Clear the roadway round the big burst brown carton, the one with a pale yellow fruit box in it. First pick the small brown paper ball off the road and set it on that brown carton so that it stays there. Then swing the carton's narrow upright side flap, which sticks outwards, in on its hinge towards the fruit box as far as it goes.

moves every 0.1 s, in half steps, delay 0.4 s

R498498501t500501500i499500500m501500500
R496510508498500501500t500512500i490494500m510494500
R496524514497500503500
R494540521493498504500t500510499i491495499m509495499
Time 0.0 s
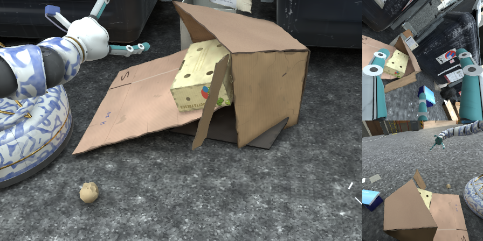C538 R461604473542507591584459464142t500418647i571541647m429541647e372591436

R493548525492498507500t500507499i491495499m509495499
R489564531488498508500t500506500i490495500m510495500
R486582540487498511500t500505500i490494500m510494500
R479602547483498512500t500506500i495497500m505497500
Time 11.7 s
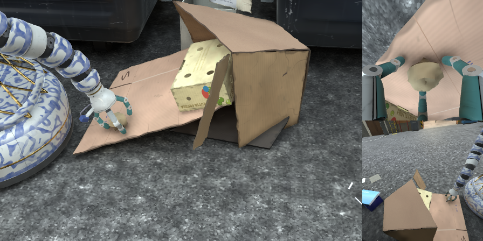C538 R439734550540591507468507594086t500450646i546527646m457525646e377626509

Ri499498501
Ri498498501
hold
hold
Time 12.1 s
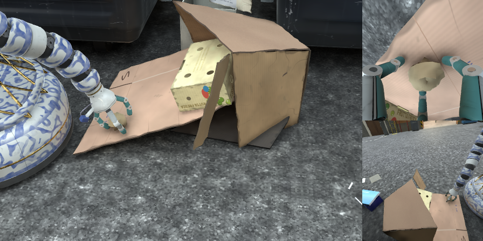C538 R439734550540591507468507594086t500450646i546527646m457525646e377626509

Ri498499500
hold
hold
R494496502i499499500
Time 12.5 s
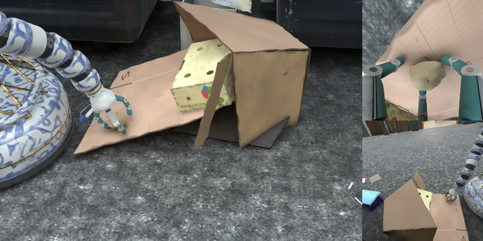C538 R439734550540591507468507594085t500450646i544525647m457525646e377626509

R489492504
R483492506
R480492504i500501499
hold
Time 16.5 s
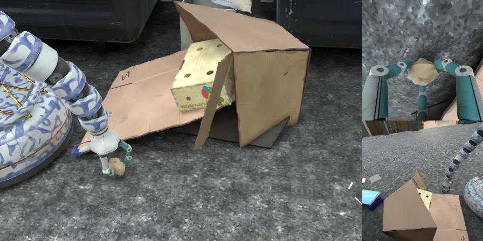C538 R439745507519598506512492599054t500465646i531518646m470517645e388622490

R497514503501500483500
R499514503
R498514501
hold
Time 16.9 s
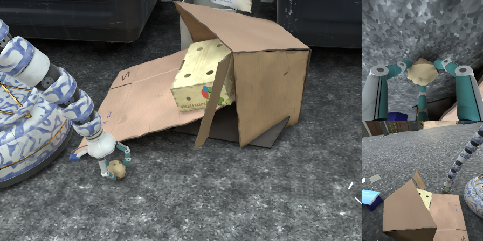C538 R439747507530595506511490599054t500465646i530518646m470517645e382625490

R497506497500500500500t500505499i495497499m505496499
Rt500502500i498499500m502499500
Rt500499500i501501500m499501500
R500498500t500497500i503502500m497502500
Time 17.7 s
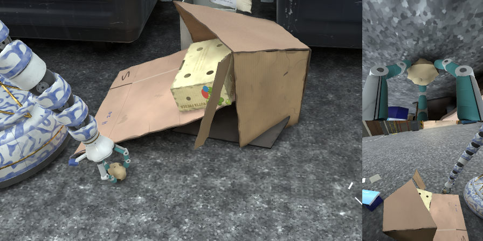C538 R439750507534594507510489599058t500463646i532519646m468518646e382627493

Rm498501501
hold
Ri501500501
hold
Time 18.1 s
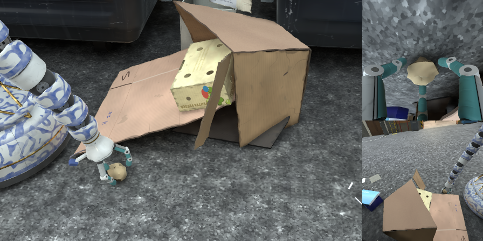C538 R439750507534594507510489599078t500453646i540523646m459523646e382627493

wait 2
Re495504491
Re488510483
R500498500e484514476
Re481516475
Re482516476
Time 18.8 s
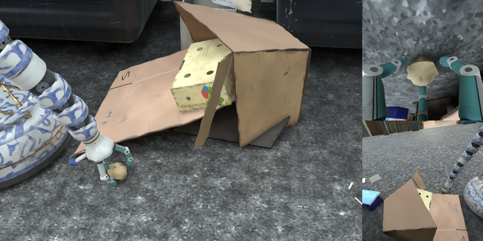C538 R439750507534594507510489599080t500452646i542524647m459524647e382627493

Re485516480
R499500498
hold
hold
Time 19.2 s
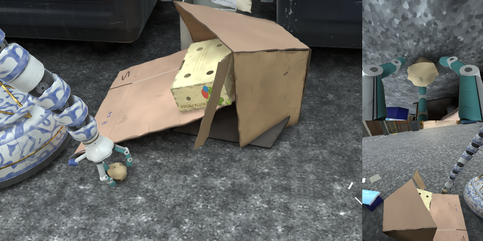C538 R439750507534594507510489599080t500452646i542524647m459524647e379629489

hold
R497488499t500495501i504503500m495503500
R496474499
R494452500
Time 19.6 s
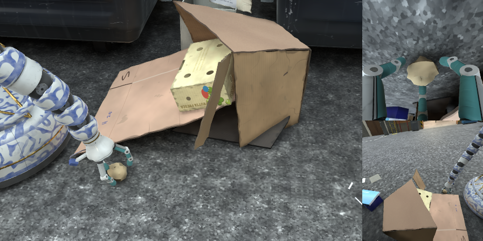C538 R439750507534594507510489599080t500452646i542524647m459524647e378631487

R494432500t500498500
R501408508e475460443
R504392513502502499500e485450440
R511380520507506502500e496440442
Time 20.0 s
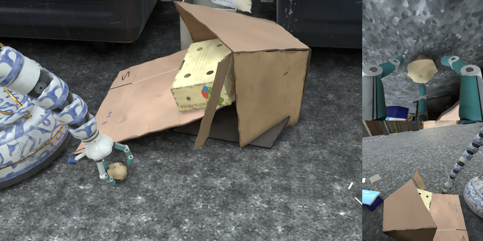C538 R438746507534594507510489599089t500448647i545526647m455526647e375629485

R522370531511510503500
R534370540516514505500
R543374547519518507500
R557380553523520507500
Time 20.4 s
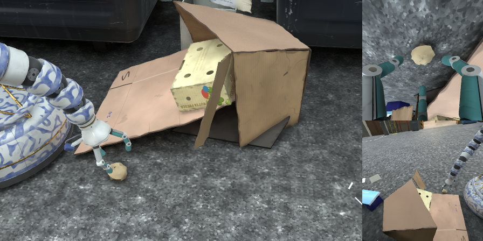C538 R439730509534594507511489599090t500447647i545527647m454526647e372622476

R567386556524522509500
R577392563526524508500
R582400564526524508500
R589410566528526508500
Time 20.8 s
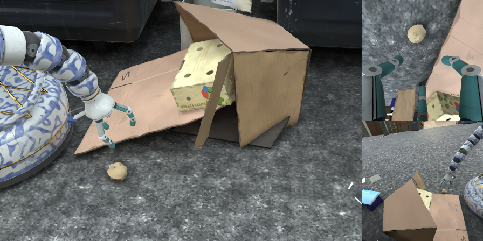C538 R445709516532594513521480596090t500447647i545527647m454526647e376612471

R595416568528524508500
R602426570526524508500
R607434572523522507500
R612448573521520506500
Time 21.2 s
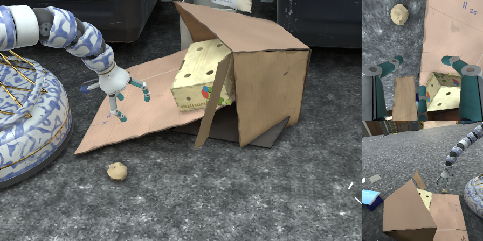C538 R458692526530593522536468588090t500447647i545527647m454526647e385606474

R617460569520520504500
R610478561516516505500
R604490555511512503500
R586504544
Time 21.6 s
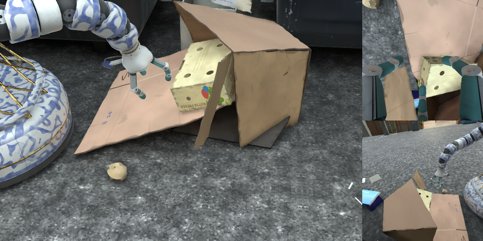C538 R476681538529590531548458577090t500447647i545527647m454526647e399606483

R572510534502504499500
R551514521500502500500
R536512514
R521506508
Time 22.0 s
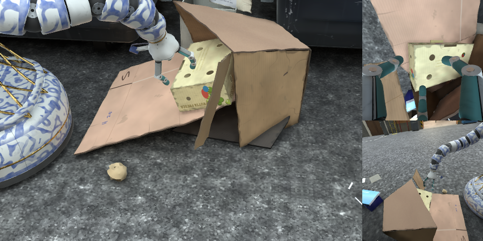C538 R494679548529588537555453569090t500447647i545527647m454526647e413607494

hold
hold
hold
R510498499
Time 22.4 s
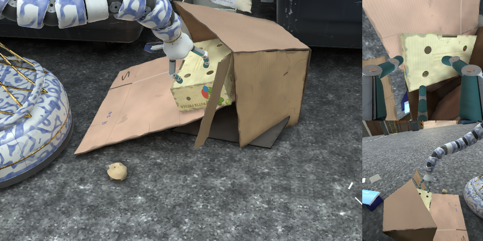C538 R501681551529588537555453569090t500447647i545527647m454526647e419607499

R523496495
R545494490
R563496486
R573504485
R568518484
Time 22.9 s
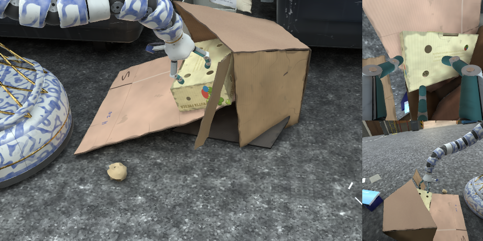C538 R502681551529588537555453569090t500447647i545527647m454526647e421606500

R553528487
R537530492
R522530497
R510526499
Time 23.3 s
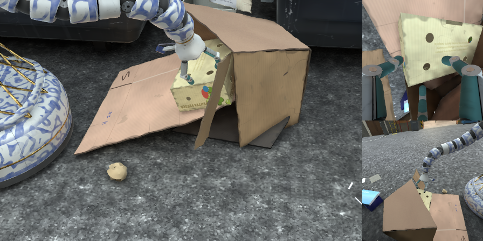C538 R512682548529588537555453569090t500447647i545527647m454526647e430604504

R503514501
R490510503
R480508504
R473508507
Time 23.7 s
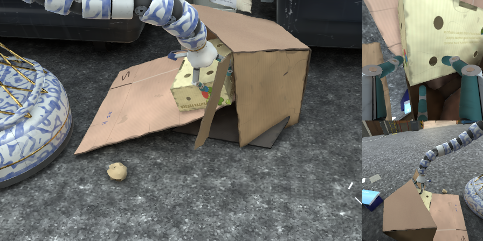C538 R518687547529588537555453569090t500447647i545527647m454526647e436603508

R465508509
R459510511499498498500
R452514513m501499500
R447518511m502499500e457518483
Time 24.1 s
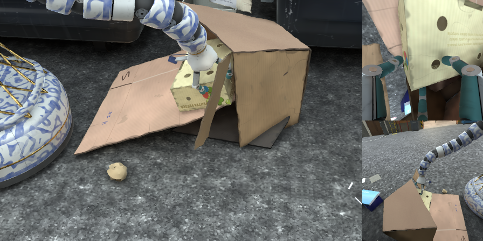C538 R517689547529588536555453569090t500447647i545527647m454527647e434605508

R443518512
R446514515
R444516516
R445516513
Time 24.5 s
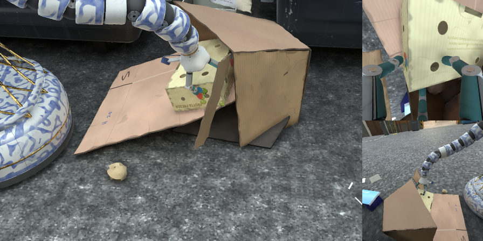C538 R510691549530588536555453569091t500447647i545527647m453527647e427608506

R453514511m502500500
R459512511
R467510509
R473508509
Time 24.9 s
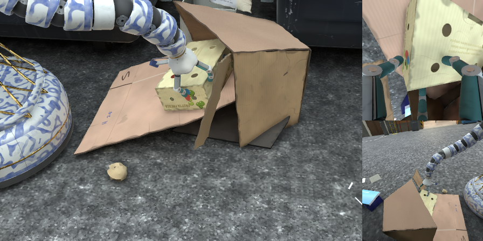C538 R501694551530588536555453569090t500447647i545527647m454526647e420611504

R481504506
R487502504
R494494502
R498484501
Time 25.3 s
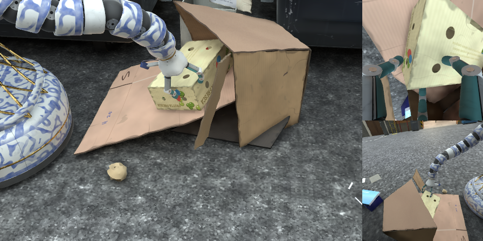C538 R495696553530588536555453569090t500447647i545527647m454527647e415613503

R494468502
R486458502m499500500
R486464502m499500500
hold
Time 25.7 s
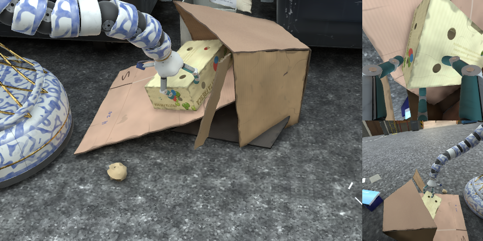C538 R492697553530588536555453569090t500447647i545527647m455526647e413613502

hold
hold
hold
hold
